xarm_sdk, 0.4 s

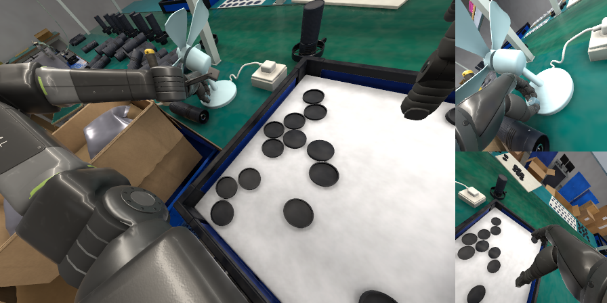R 435 39 277, 0 0 -100, 100 0 0, 96, tips 15 -12 123, 21 106 124, 4 106 125, -13 107 122, -28 104 102. L 473 502 38, 18 17 -97, -69 -68 -24, 12, tips 19 -33 124, 24 -60 125, 6 -60 125, -10 -43 56, -22 -42 51. Camera 253 61 373, 22 53 -82, 64 -71 -29
right.set_servo_cartesian([435.1, 38.6, 277.0, -179.9, 0.0, 89.9])
right.set_gripper_position(850)
right.move_thumb(14.9, -12.0, 123.1)
right.move_index(21.1, 105.6, 124.2)
right.move_middle(3.9, 106.3, 125.3)
right.move_ring(-12.5, 106.7, 121.6)
right.move_little(-28.2, 104.4, 102.2)
left.set_servo_cartesian([473.4, 502.4, 38.3, -166.0, -0.2, -45.8])
left.set_gripper_position(109)
left.move_thumb(18.9, -33.0, 123.8)
left.move_index(24.0, -60.4, 124.9)
left.move_middle(5.7, -60.2, 124.8)
left.move_ring(-10.2, -43.1, 55.9)
left.move_little(-22.0, -42.1, 50.8)

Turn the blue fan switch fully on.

right.set_servo_cartesian([434.9, 38.5, 277.1, -179.9, 0.1, 89.9])
left.set_servo_cartesian([473.1, 501.5, 40.7, -165.9, -0.2, -45.9])
left.set_gripper_position(125)
left.move_thumb(18.9, -31.8, 123.9)
left.move_index(23.9, -61.7, 125.0)
left.move_middle(5.6, -61.3, 124.8)
left.move_ring(-10.7, -42.9, 55.6)
left.move_little(-21.5, -41.5, 50.9)
